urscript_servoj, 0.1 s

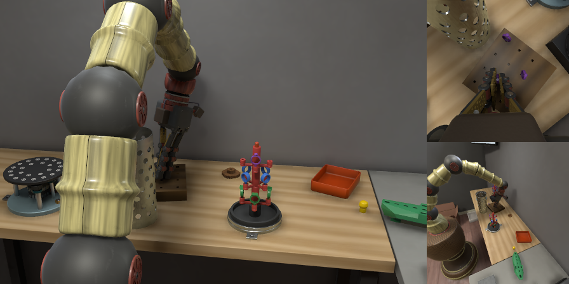R joints 16 26 23 74 12 72 -147, 625 -118 55, -18 25 -95, 81 58 0, 5. Torso joints 124. Base. Camera -527 -82 606, 91 -14 -38, -15 -99 0
servoj([0.2855, 0.4582, 0.3930, 1.2894, 0.2040, 1.2491, -2.5651])
rq_move(245)
set_torso([0.124])
set_base([0.000, 0.000, 0.0000])

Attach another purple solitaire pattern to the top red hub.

servoj([0.2874, 0.4462, 0.3837, 1.2888, 0.2022, 1.2705, -2.5624])
rq_move(255)
